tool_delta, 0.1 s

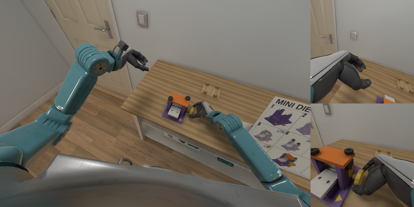R 209 544 330, -54 80 25, 43 0 91, 31, tips 14 15 124, 15 77 125, 6 45 62. L -45 303 420, 75 64 17, 22 0 -98, 35, tips 15 -22 124, 23 -72 126, 6 -72 125. Base. Camera 1454, 0 82 58, 100 0 0

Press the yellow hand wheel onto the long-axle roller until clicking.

R502500501500500500485t502524495i503475494m500500500 L500500500500500500501t500500500i500500500m500501500 B500500500
